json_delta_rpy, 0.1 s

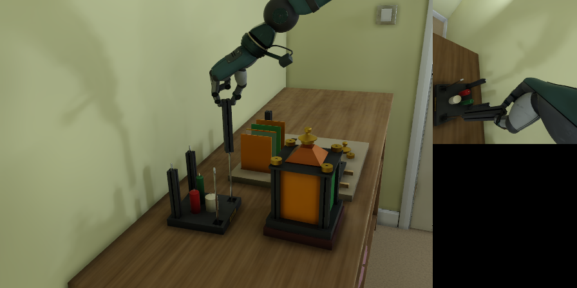R 684 -190 1076, 7 -35 -94, 99 14 2, 7, tips 15 31 124, 15 61 125, 6 45 62. Base. Camera 750 738 1353, -4 -92 -38, -100 6 -6

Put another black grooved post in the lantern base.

{"arm": {"position": {"x": 0.1, "y": -0.1, "z": -2.0}, "grip": 0.00}}
